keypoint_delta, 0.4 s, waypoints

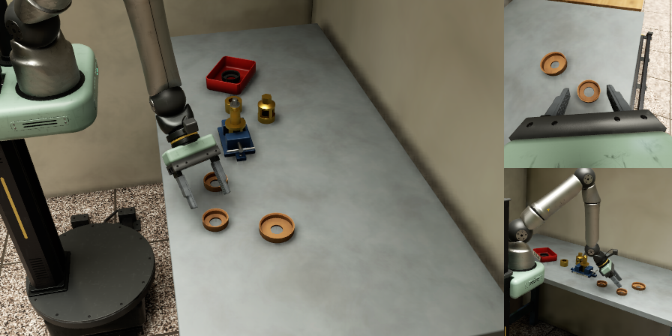R -96 768 822, 39 71 -59, -83 0 -56, 70. Camera 833, 0 64 77, 100 0 0

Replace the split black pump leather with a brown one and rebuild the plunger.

R500505501
